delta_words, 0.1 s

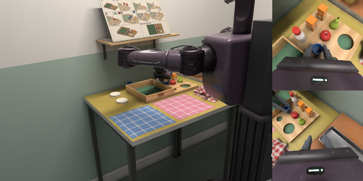R 425 422 1571, -63 76 12, 19 0 98, 41. L 172 492 1431, 28 79 55, 90 -2 -43, 37. Base. Camera 539, -2 35 94, 100 6 0

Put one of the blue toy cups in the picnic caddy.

R right 0 L right 0 tipaway 0 open 15 B500500500
